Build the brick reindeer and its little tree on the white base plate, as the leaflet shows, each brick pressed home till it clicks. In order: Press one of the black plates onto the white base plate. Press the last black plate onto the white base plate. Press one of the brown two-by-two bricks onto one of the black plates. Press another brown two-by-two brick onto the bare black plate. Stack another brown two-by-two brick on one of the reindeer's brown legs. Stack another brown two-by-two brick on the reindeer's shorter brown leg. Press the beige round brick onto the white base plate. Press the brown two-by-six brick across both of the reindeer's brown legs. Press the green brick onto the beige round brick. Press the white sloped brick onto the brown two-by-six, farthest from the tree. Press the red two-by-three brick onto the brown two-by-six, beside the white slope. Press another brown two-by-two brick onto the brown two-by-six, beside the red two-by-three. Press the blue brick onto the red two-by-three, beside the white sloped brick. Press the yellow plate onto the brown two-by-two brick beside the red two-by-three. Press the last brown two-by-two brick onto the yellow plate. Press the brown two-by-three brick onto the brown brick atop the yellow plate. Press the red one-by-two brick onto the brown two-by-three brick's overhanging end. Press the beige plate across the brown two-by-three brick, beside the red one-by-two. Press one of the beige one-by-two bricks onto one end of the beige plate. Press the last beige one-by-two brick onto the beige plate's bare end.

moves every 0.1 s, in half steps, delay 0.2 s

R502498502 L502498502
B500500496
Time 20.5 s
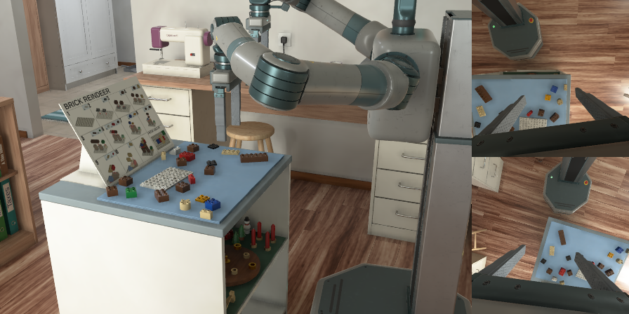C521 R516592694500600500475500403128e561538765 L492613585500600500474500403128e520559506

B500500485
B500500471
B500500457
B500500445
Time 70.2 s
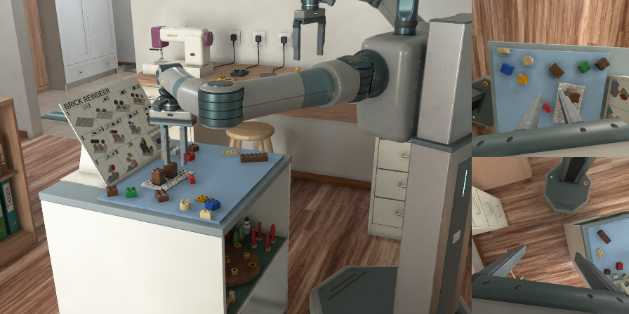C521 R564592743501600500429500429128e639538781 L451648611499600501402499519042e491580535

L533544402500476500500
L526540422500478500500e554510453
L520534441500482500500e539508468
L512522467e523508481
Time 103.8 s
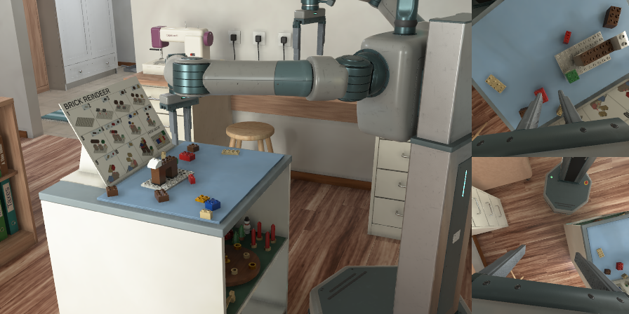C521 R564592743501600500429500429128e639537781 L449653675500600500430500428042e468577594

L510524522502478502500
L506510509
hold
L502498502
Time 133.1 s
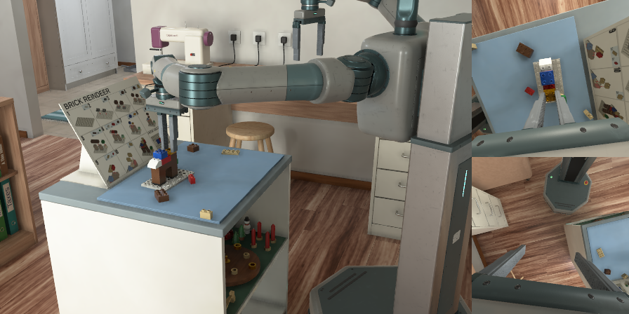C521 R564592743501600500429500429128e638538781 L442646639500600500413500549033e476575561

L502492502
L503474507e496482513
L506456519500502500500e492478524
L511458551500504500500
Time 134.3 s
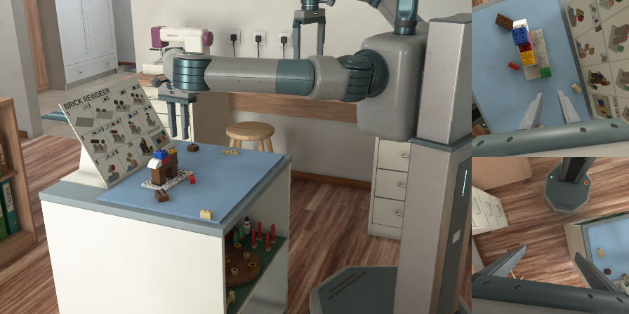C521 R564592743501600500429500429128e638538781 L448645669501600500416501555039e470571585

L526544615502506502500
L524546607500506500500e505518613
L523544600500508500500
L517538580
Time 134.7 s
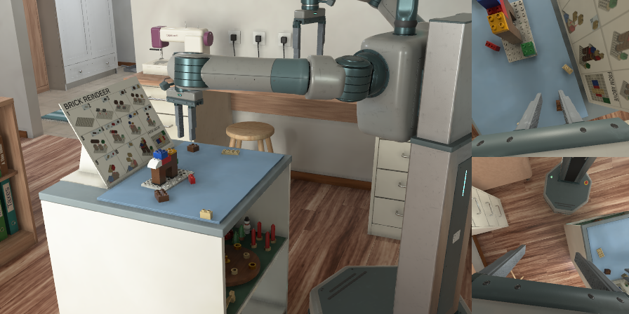C521 R564592743501600500429500429128e638538781 L452653689500600500419500558043e468574603

L513532561502506502500
L509520535
L505510515
hold
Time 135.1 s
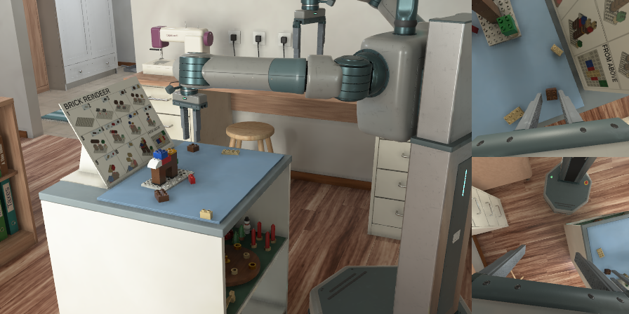C521 R564592743501600500429500429128e638538781 L454660703501600500421501561043e470577620

hold
hold
L504514499500502500500
L504532499
L504540499
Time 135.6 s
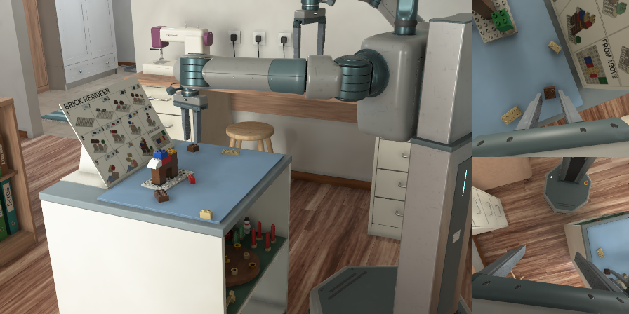C521 R564592743501600500429500429128e639538781 L455660703500600500421500562043e470578620

L502538500
L502522500
hold
hold
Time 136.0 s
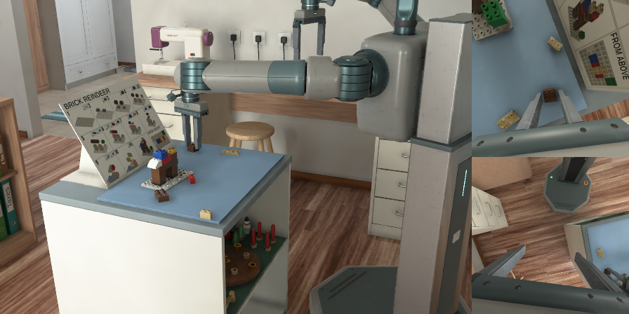C521 R564592743501600500429500429128e639538781 L455667703500600500422500562043e470581621

L502500498500500502460
L502500498500500500460
L502498498500500500470
L502498500
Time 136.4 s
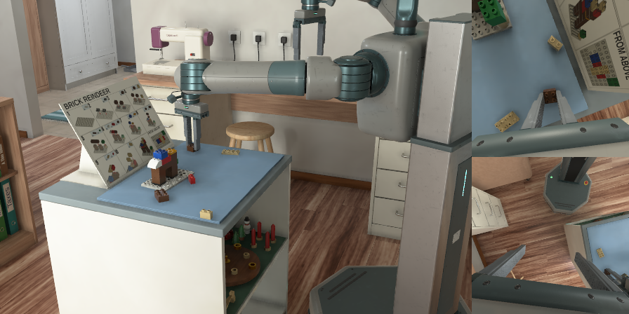C521 R564592743501600500429500429128e639538781 L455668703500600500422500562030e470582621

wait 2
L499480482
L495460462500498500500
L490442433500494500500
L486434411500492500500e491462418
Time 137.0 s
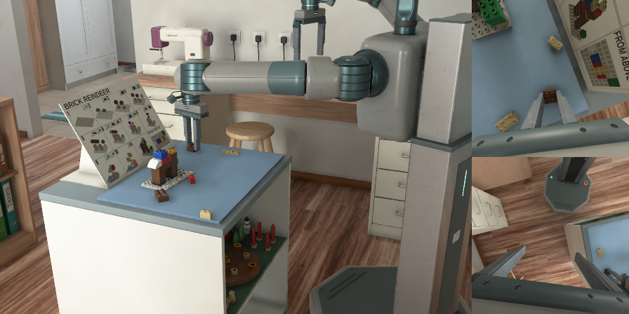C521 R564592743501600500429500429128e639538781 L455667702500600500422500562031e469581618

L483434395500492500500
L481436390500492500500
L483440387498492498500
L481440388498492498500
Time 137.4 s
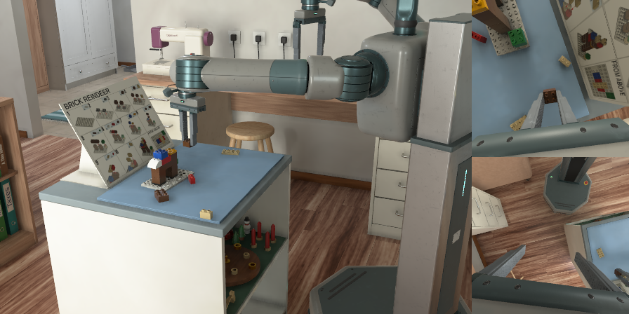C521 R564592743501600500429500429128e639538781 L452657690499600501419499559031e468576607

L481442386498492498500
L480446384500492500500
L482448383500492500500e518486401
L482452383500492500500
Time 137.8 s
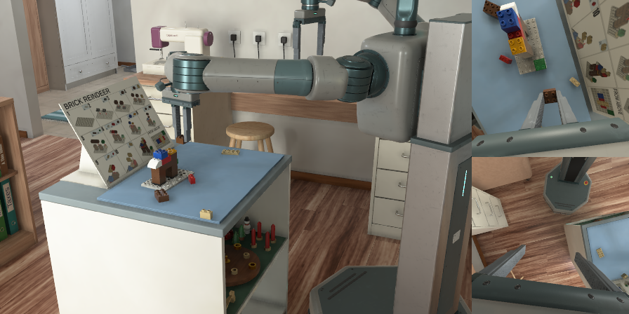C521 R564592743501600500429500429128e639538781 L448647668500600500417500555031e470572583

L483458387498492498500
L485470395498494498500
L486484413498494500500
L490500435
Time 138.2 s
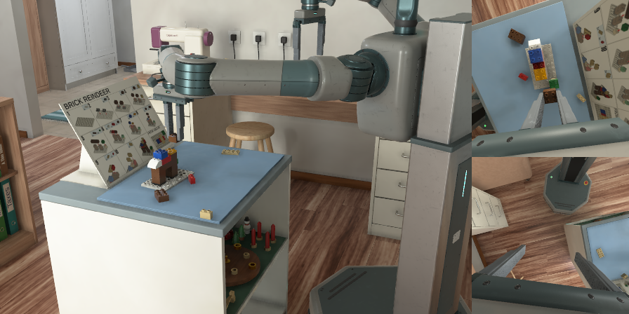C521 R564592743501600500429500429128e638538781 L445640651500600501414499552031e473571570

L495510462498496500500
L499516482
hold
hold
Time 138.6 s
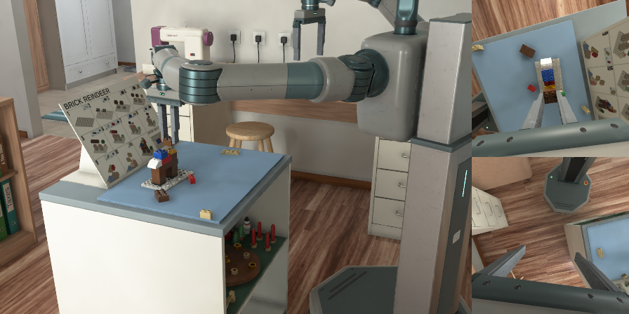C521 R564592743501600500429500429128e639538781 L443639639500600500413500549031e476572560

hold
hold
L503502506
L502506510
L502508510500502500500
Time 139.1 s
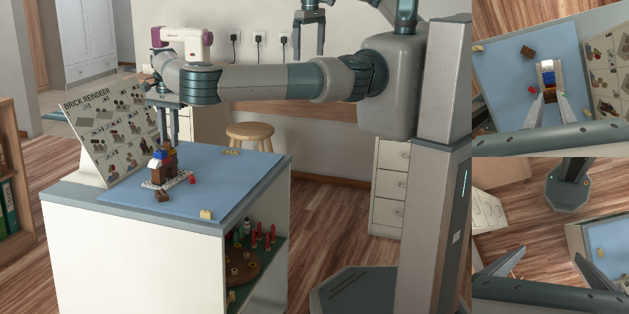C521 R564592743501600500429500429128e639538781 L443641638500600500413500549031e476573560

L501506506
L502506502
L502510500
L502520500
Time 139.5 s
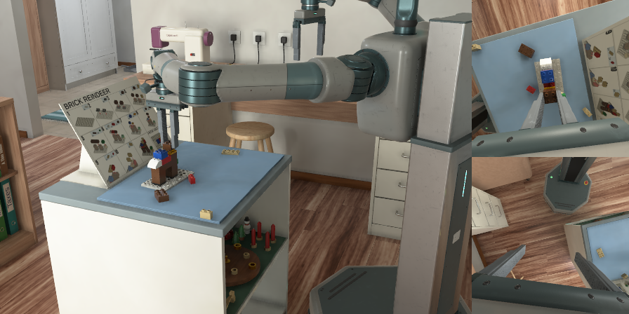C521 R564592743501600500429500429128e638538781 L443642640500600500413500549031e476573561

L502528498
L504530497
hold
L504530497502500498500
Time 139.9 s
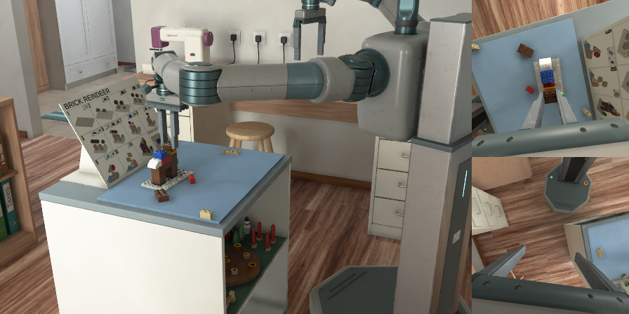C521 R565592743500600500429500429128e638538781 L443643640499600500413499549031e476573562

hold
hold
L504510497
L504492497
L505486495e502492498
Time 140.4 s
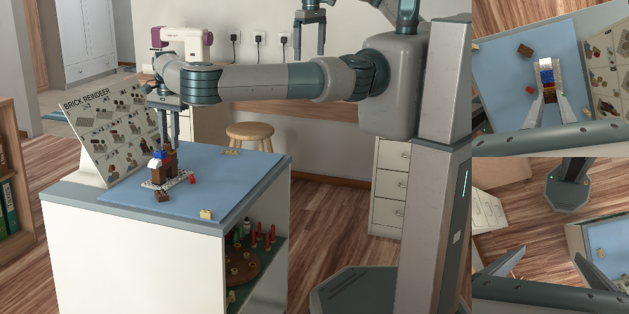C521 R564592743500600500429500429128e638538782 L443643640499600500413499549031e476574561

L507484493e502490498
L505486495
L502494500
L500502502
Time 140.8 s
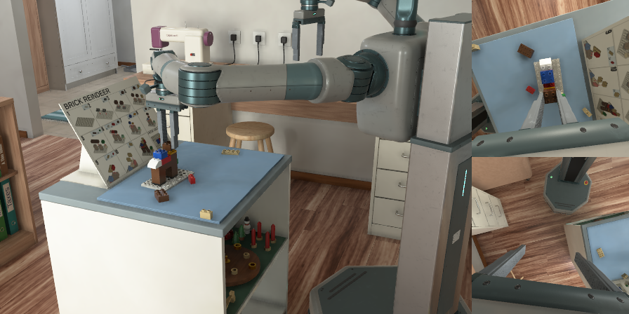C521 R564592743501600500429500429128e638538781 L443642639500600500413500549031e476573560

L500506502
L502508502
L502510500
L502518500
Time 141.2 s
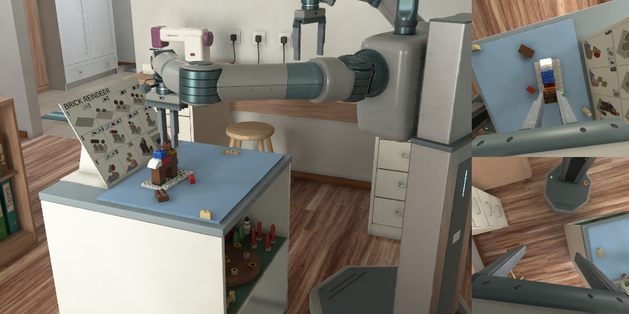C521 R564592743501600500429500429128e639538781 L443642639500600500413500549031e476573561

L502526500
L504526499
L504522499
hold
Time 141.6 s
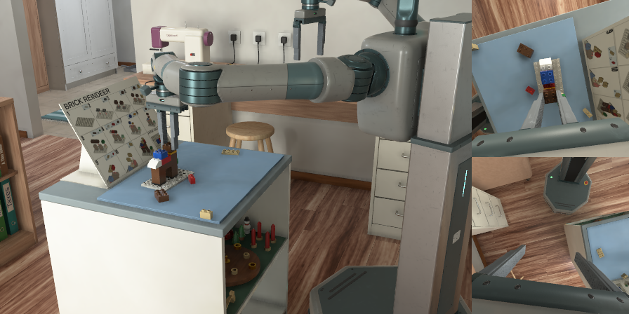C521 R564592743500600500429500429128e638538781 L443644639500600500413499549031e476573561

hold
hold
L504510497
L504500497500500498514
L504498497
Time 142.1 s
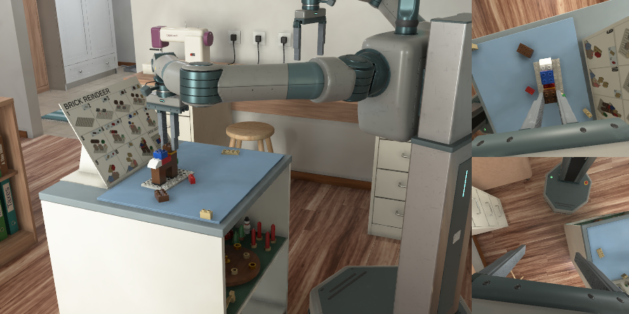C521 R564592743500600500429500429128e638538781 L443644640499600500413499549031e476573561

hold
L504490499
L504488499500498502500
L502472502500490500500
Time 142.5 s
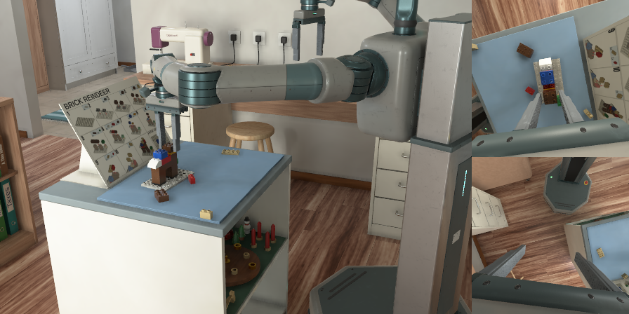C521 R564592743501600500429500429128e638538781 L443645639500600500413500549045e476574561

L502448500500480500500
L501422492500468500500
L502410477500462500497
L500434447500458500500
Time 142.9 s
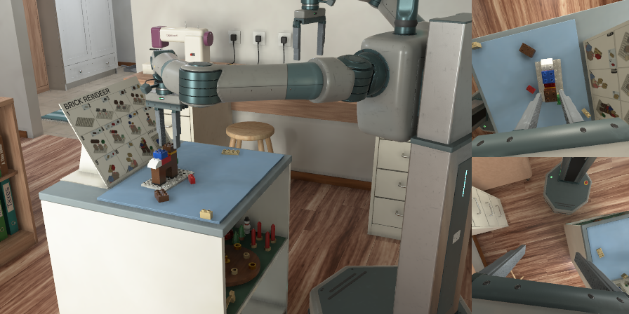C521 R564592743501600500429500429128e639538781 L443639639500600500410500543045e476572560

L499472419500458500500
L497514399498456500500
L495540395500456500500
L496558401500456500500
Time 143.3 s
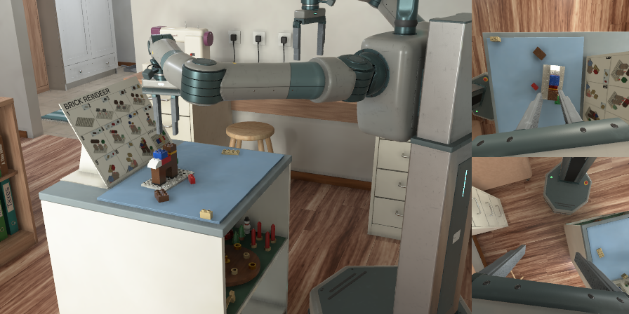C521 R564592743501600500429500429128e638538781 L442630630500600501402500520042e480572552

L497568407500458500500
L498576413498458500500
L499580417498456500500
L499584427500456500500
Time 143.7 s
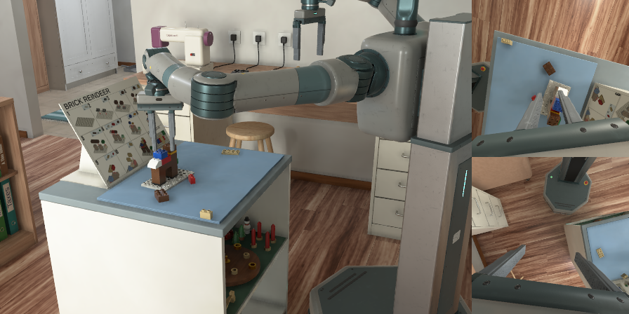C521 R564592743501600500429500429128e639538781 L441638615500600501400500498042e486576542

L499582439500458500500
L501572459500464500500
L502558475500470500500
L502536487500480500500
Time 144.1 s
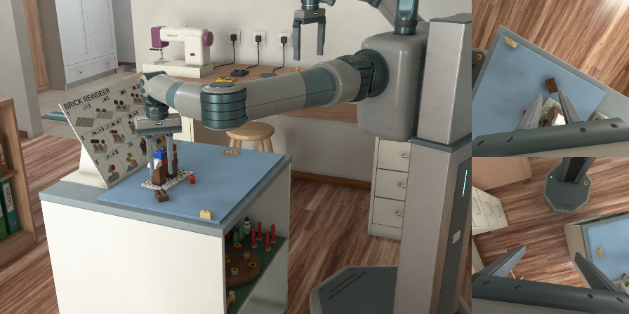C521 R564592743501600500429500429128e639538782 L441652603500600500404500473042e491580534

hold
hold
hold
hold
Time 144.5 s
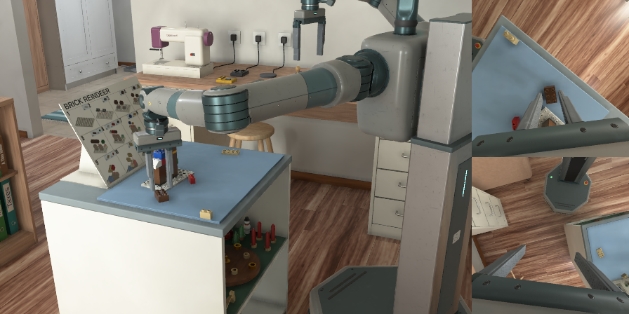C521 R564592743501600500429500429128e639538782 L441660599500600500409500460042e493581533

L504514501
L504530501
L504540501
L504536499
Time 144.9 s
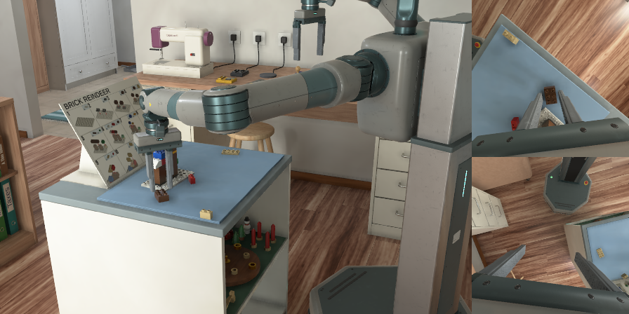C521 R564592743501600500429500429128e639538782 L441662599500600500409500459042e493581533

L502522500
hold
hold
L502498502500500502460
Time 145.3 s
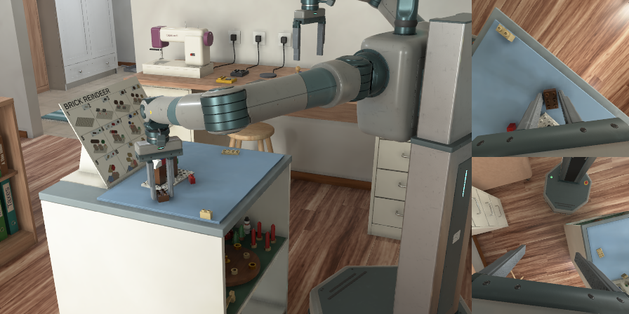C521 R564592743501600500429500429128e638538781 L441668599500600500409501459042e492582533

hold
hold
hold
hold
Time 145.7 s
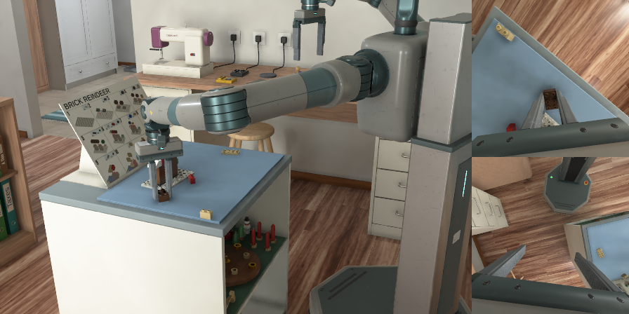C521 R564592743501600500429500429128e639538781 L441668600500600500409500460031e492582533

hold
L502474500500508500500
L502450500500520500500
L503422504500532500500
L503406507498538500500
L503396518498542500500
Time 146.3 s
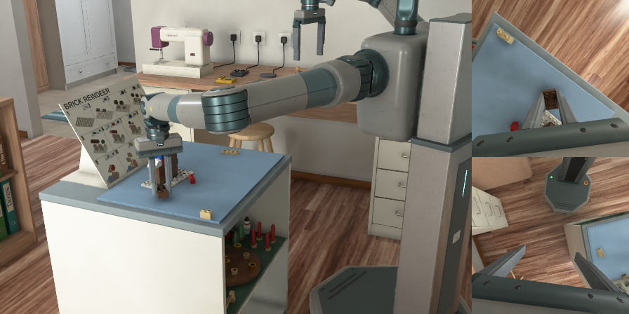C521 R564592743501600500429500429128e639538781 L441662600500600500405500468031e493581533

L505396528498542500500
L506402546500544498500
Re496504501 L507412562500544498500e468474545
L508424578500544498500
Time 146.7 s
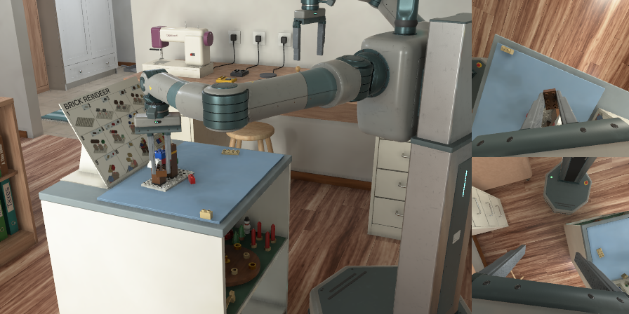C521 R564592743501600500429500429128e639538782 L441647603499600500401499489031e492580533

L508436588500544500500
L508452600500544500500
L509470602500544502500
L509484602500542502500
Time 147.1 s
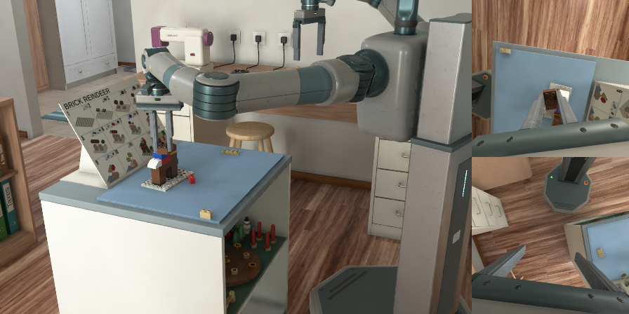C521 R564592743501600500429500429128e638538782 L442635616500600500401500515031e486576541

L509494594500542502500
L508504578500538500500
L507512558500530500500
L504516534502520500500
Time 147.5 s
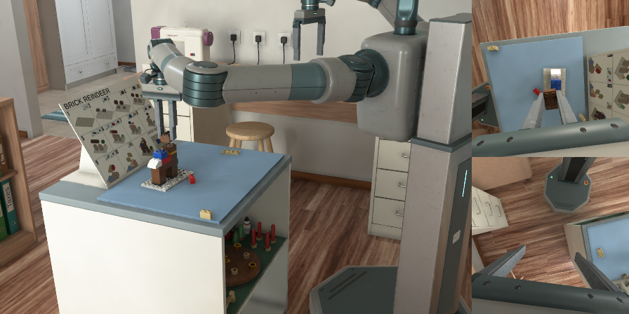C521 R564592743501600500429500429128e638538782 L443632632500600500408500539031e479572554

L503518516
hold
hold
hold
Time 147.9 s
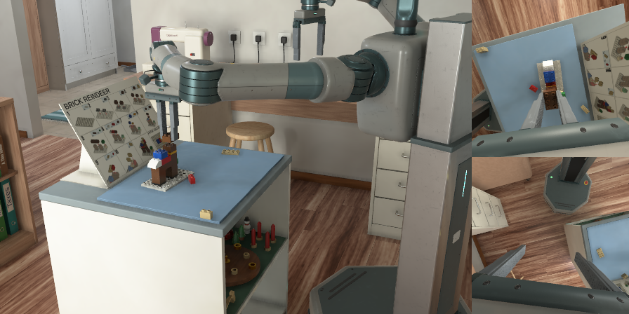C521 R564592743501600500429500429128e638538782 L443635638500600500413500549031e477572560

hold
L501502504
L499506508e495492515
L499508508
L501506506
L502506500
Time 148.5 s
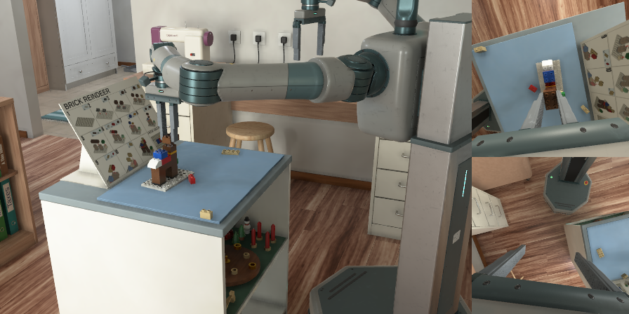C521 R564592743501600500429500429128e638538782 L443637639500600500413500549031e476571561

L504510499
L504520497
L504526499
L504528499
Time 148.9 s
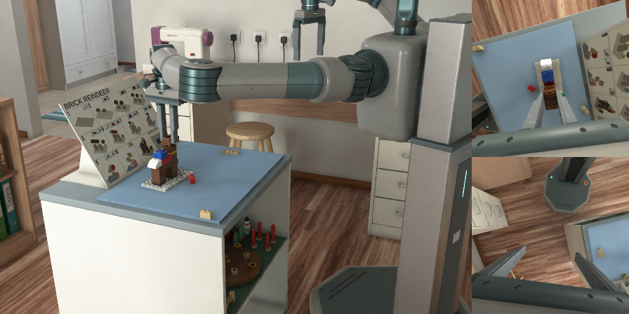C521 R564592743501600500429500429128e638538782 L443638639500600500413500549031e476571561

hold
hold
hold
L502510500
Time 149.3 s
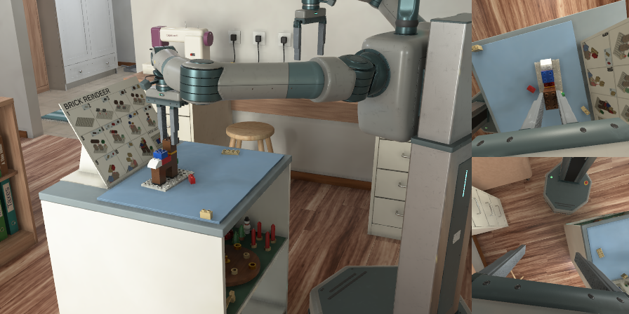C521 R564592743500600500429500429128e638538782 L443639639499600500413499549031e476572561

L504500499500500498514
L504498499
L504496499500500500500
hold
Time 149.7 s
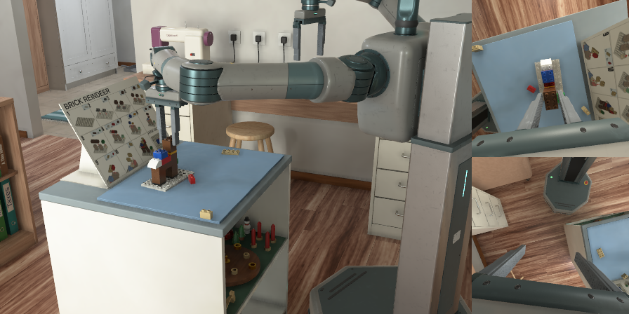C521 R564592743501600500429500429128e638538781 L443640639500600500413500549045e476572561

L504488499500502502500
L502468500500508500500
L502442500500516500500
L504408499500524500500
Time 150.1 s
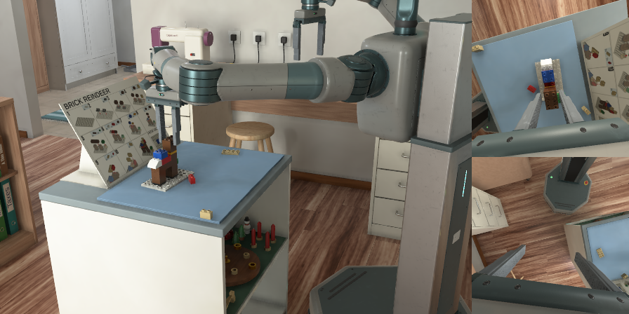C521 R564592743500600500429500429128e638538781 L443639639500600500413500550045e476572561

L513388495500530500497
L532388486500534500500
L552412476500534500500e511474482
L566476469500534500500
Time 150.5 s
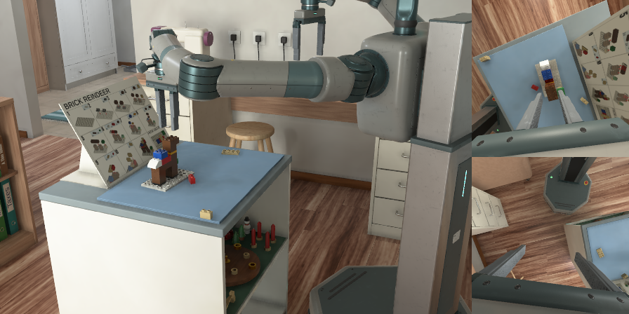C521 R564592743501600500429500429128e638538782 L444622639500600501423500563042e477568560

L565542468498534500500
L556594473498534498500
L545616477500534498500
L534624486500534498500
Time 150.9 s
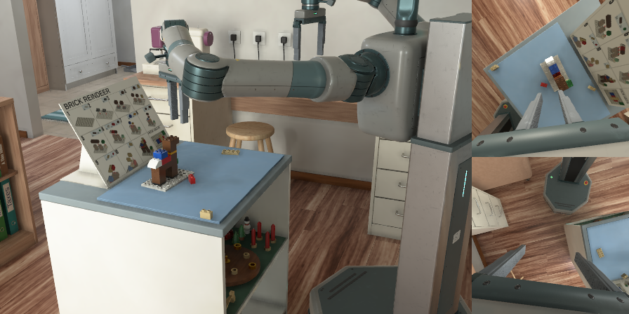C521 R564592743501600500429500429128e638538782 L453622634499600500435499576042e479568555

L528626489500534500500
L521622492500536500500
L513614495502534500500
L509594496502530500500e499518504
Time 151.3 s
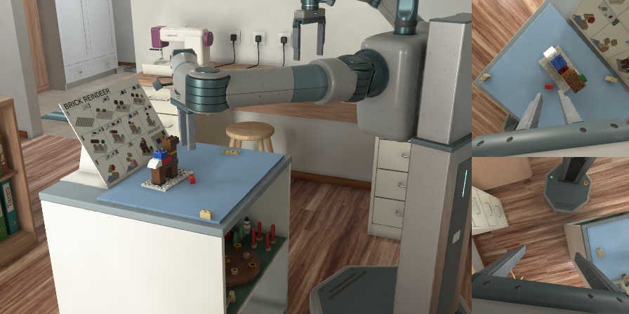C521 R564592743501600500429500429128e638538782 L459645632500600500454500589042e481576550

L506572497502524500500e499510504
L504542499500516502500
hold
L502504502
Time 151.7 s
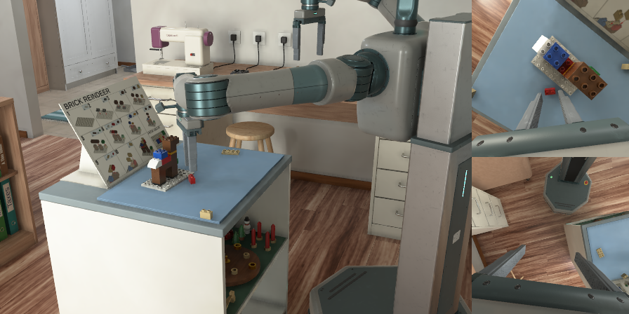C521 R564592743501600500429500429128e638538782 L460660631501600500468500595042e481578550

hold
hold
L506498501500500500496
L511498502
L513498502
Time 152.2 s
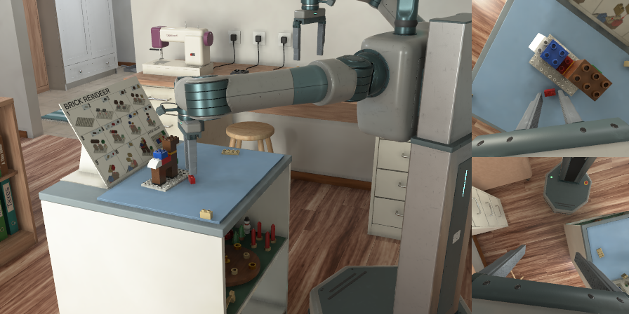C521 R564592743501600500429500429128e638538782 L460660631500600500469500595042e481578550

L508498501500498500500
hold
hold
hold
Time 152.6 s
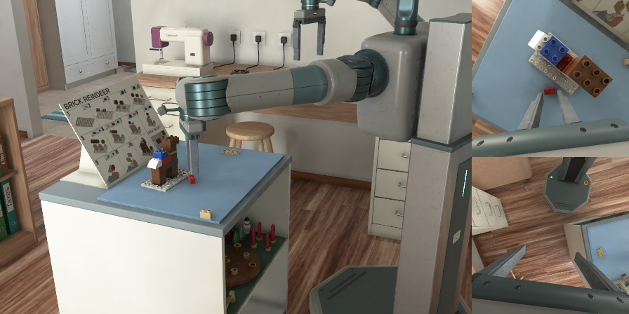C521 R564592743501600500429500429128e638538782 L461660631500600500469500595038e481579550

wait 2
L502514502
L502530502
L502540500
L502534500
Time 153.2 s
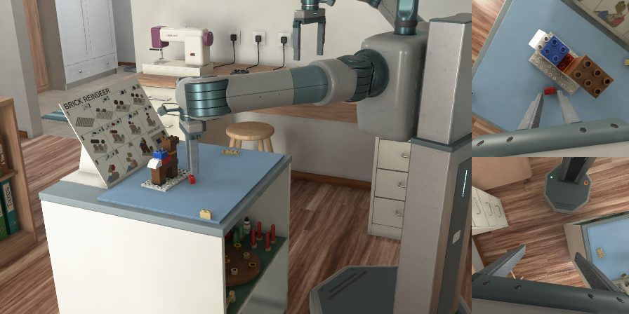C521 R564592743501600500429500429128e638538782 L461662632500600500468500595038e481579550

L504522499
hold
hold
L502498500500502500463
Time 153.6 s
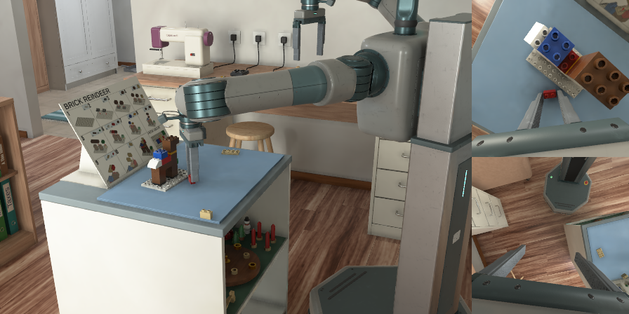C521 R564592743501600500429500429128e638538782 L461668631500600500468500595038e480580551

L502498500
hold
hold
hold
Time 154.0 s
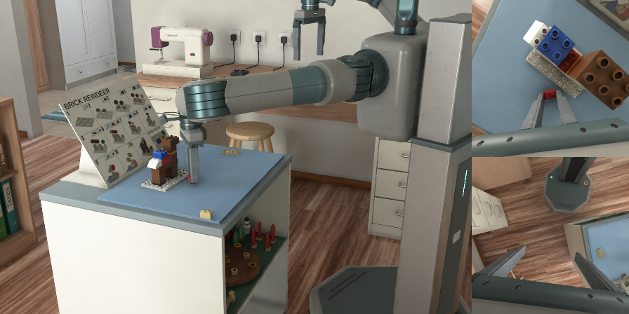C521 R564592743501600500429500429128e638538782 L461668631500600500469500595030e480580551

hold
L502470500500488500500
L502440500500476500500
L500404502500464502500
L500382502500458500500
L495370507500454500500
